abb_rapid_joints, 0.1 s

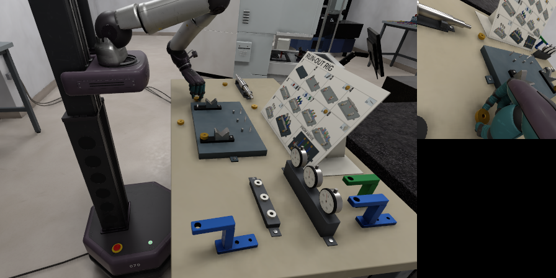R joints 8 73 55 126 75 -89 -14, 348 114 878, 0 0 -100, 66 -75 1, 12, tips 15 26 124, 15 63 125, 7 44 65, -9 41 58, -21 39 54. Torso joints 771. Base. Camera 175 -923 1331, 19 82 -55, 98 -20 4
MoveAbsJ [8.2,72.7,55.4,126.1,75.1,-88.5,-13.8], vmax, fine, tool0;
g_MoveTo 12.2;
Set_thumb [15.4,26.3,124.3];
Set_index [15.4,63.0,125.4];
Set_middle [6.7,43.8,65.4];
Set_ring [-9.3,41.0,57.6];
Set_little [-20.7,38.5,54.0];
Set_torso [770.9];
Set_base [0.0,0.0,0.0];

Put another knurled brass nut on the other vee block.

MoveAbsJ [9.1,71.0,56.9,127.0,76.6,-88.7,-14.7], vmax, fine, tool0;
g_MoveTo 0.0;
Set_thumb [16.3,44.0,119.5];
Set_index [17.4,46.1,120.3];
Set_middle [6.6,43.9,65.2];
Set_ring [-9.5,41.2,57.1];
Set_little [-20.1,38.4,54.2];
Set_base [0.2,0.0,0.0];
